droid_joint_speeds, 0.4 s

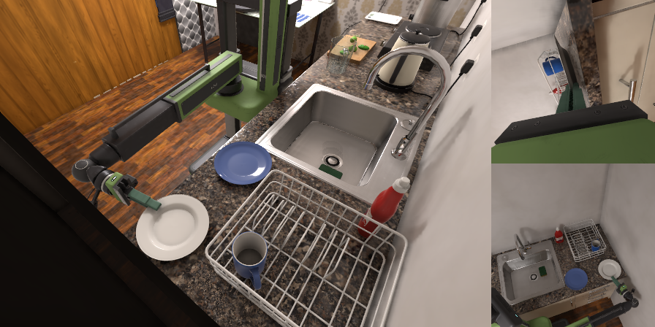R joints -4 240 80 -98 2, 756 298 933, -21 96 -17, -3 -18 -98, 4. Torso joints 477. Camera 901 735 1558, -53 -39 -76, -59 81 -1

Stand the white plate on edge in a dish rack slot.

[0.03, -0.010, 0.00, 0.00, 0.00, 1.00, 0.000]
